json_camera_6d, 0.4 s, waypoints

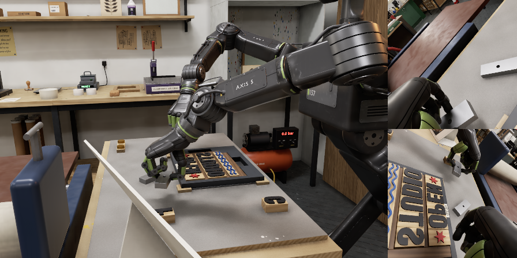R -22 27 1062, 1 97 22, -37 21 -90, 15, tips 17 26 106, 18 67 108, 7 43 74, -10 41 65, -22 40 58. L -72 125 799, -2 96 26, 98 7 -16, 13, tips 18 -26 107, 18 -65 108, 6 -44 64, -10 -41 57, -22 -41 52. Base. Camera 386, -2 -97 -26
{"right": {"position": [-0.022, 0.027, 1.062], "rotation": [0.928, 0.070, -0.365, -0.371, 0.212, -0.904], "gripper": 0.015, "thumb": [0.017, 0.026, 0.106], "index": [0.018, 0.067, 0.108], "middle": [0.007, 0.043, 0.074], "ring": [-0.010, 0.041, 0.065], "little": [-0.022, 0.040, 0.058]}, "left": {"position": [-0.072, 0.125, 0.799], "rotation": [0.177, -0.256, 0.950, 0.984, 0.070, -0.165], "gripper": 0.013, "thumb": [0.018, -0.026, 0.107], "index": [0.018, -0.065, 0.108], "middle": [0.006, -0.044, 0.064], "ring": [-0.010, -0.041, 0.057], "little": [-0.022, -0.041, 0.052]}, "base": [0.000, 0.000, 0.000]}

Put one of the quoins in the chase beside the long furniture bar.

{"right": {"position": [-0.044, 0.026, 1.063], "rotation": [0.731, 0.157, -0.664, -0.683, 0.174, -0.709], "gripper": 0.015, "thumb": [0.017, 0.027, 0.106], "index": [0.017, 0.067, 0.107], "middle": [0.007, 0.043, 0.074], "ring": [-0.010, 0.040, 0.066], "little": [-0.021, 0.039, 0.059]}, "left": {"position": [-0.043, 0.105, 0.822], "rotation": [0.128, -0.254, 0.959, 0.991, 0.072, -0.113], "gripper": 0.000, "thumb": [0.018, -0.034, 0.104], "index": [0.020, -0.056, 0.104], "middle": [0.006, -0.045, 0.062], "ring": [-0.011, -0.042, 0.056], "little": [-0.021, -0.041, 0.051]}, "base": [0.000, 0.000, 0.000]}
